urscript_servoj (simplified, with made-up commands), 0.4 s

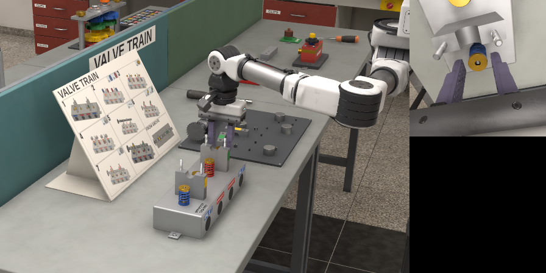R joints -88 91 87 114 -92 -92 66, 625 231 971, 0 -1 -100, 100 -3 1, 35. Torso joints 690. Base. Camera 146 1753 1671, 30 -87 -39, -94 -34 3
servoj([-1.5433, 1.5845, 1.5154, 1.9946, -1.6123, -1.6072, 1.1486])
rq_move(174)
set_torso([0.690])
set_base([0.000, 0.000, 0.0000])

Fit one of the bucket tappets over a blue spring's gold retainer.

servoj([-1.5430, 1.5900, 1.5054, 1.9935, -1.6217, -1.6143, 1.1486])
set_base([0.000, 0.000, -0.0001])
